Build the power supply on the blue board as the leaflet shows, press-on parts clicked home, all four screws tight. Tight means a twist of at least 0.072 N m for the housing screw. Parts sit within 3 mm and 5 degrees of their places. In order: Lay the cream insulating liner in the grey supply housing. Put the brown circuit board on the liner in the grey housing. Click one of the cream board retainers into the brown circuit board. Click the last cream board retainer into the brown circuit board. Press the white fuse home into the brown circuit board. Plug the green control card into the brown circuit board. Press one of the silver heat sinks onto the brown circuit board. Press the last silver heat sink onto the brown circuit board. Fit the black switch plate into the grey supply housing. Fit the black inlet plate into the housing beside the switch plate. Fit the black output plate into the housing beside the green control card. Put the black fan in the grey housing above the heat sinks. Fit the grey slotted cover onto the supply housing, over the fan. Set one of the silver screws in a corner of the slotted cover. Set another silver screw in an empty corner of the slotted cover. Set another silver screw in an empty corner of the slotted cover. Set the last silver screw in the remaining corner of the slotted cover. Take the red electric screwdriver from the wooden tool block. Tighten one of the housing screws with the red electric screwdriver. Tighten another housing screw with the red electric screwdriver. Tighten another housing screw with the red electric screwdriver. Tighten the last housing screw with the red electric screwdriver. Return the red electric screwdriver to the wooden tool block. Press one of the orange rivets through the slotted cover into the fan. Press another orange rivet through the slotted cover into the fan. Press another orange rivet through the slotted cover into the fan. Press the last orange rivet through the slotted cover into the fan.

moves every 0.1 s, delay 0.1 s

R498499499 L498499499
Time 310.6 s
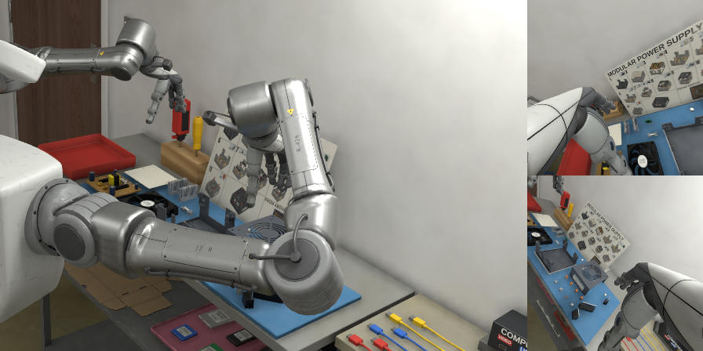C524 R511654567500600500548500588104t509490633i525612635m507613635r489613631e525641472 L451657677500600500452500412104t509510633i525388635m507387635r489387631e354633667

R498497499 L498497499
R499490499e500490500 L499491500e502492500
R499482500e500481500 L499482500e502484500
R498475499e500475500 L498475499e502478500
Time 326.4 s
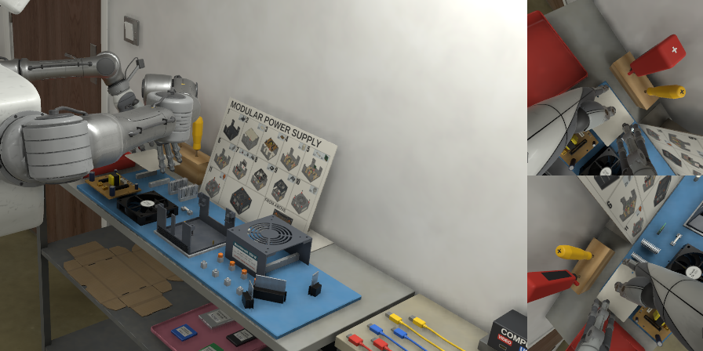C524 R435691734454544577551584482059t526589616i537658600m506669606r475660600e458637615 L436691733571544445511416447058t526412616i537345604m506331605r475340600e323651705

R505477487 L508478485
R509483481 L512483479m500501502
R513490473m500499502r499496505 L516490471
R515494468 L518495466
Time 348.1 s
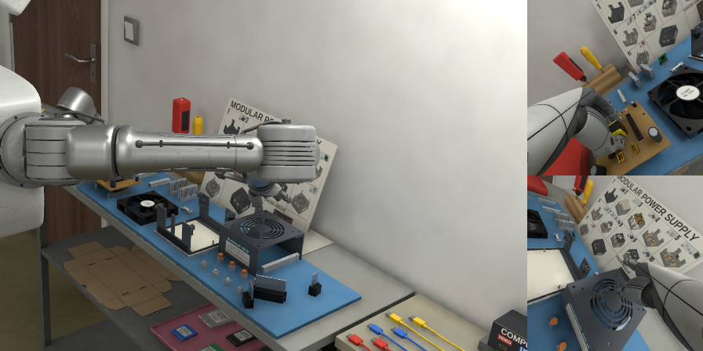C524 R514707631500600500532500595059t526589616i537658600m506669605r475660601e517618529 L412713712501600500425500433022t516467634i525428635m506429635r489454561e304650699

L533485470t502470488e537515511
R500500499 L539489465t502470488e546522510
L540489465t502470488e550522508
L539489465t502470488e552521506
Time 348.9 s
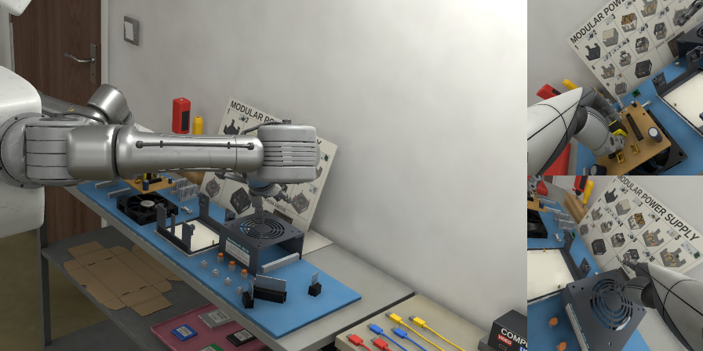C524 R514707631500600500532500595059t526589616i537658600m506669605r475660601e517618529 L440703687500600500425500433022t516467634i525428635m506429635r489454560e338662703

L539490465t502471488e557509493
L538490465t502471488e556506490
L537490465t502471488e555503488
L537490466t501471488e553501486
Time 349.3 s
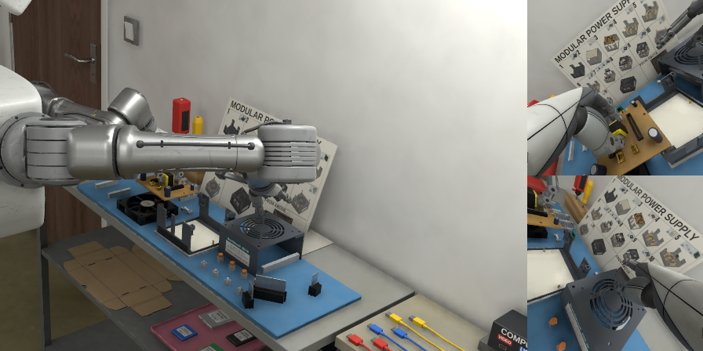C524 R514707631500600500532500595059t526589616i537658600m506669605r475660601e517618529 L456699671500600500425500433022t516467634i525428635m507428635r489454560e361666700

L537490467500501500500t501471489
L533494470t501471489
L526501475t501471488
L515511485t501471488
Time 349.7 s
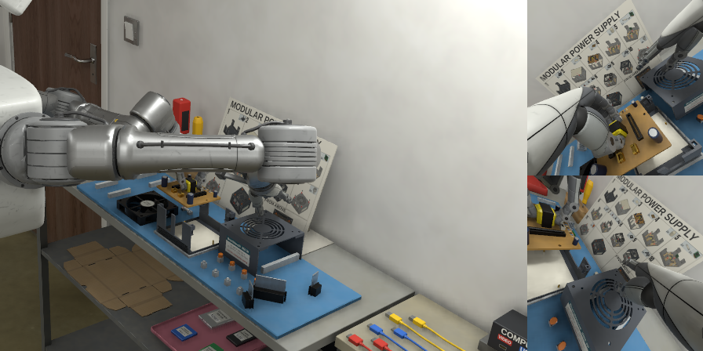C524 R514707630500600500532500595059t526589616i537658600m506669605r475660601e517618529 L471696657500600500425500434022t516467634i525428635m507428635r489454560e381666692

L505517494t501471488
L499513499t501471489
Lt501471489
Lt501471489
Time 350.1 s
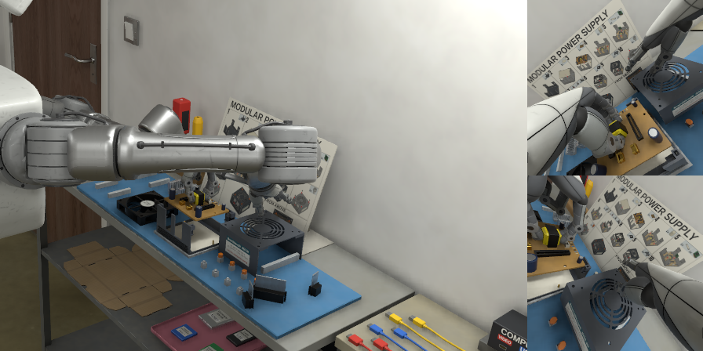C524 R514707630500600500532500595059t526589616i537658600m506669605r475660601e517618529 L475702653500600500425500434022t516467634i525428635m507428635r489454560e385670688

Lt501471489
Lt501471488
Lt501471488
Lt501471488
